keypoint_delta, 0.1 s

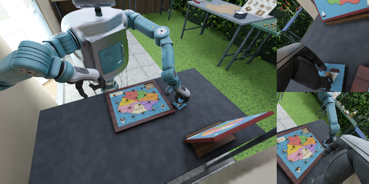R -176 368 331, 0 100 0, 84 0 54, 40, tips 16 9 124, 15 84 126, 6 44 74. L 262 646 488, 0 100 0, -99 0 15, 8, tips 15 -31 125, 16 -64 125, 7 -43 74. Base. Camera 677, -1 75 66, 100 1 0

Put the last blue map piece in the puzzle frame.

R500500500496500497504500502t500500500i500500500m499499500 L500505500506500499494500501t500495500i500504500m500500499 B500500500
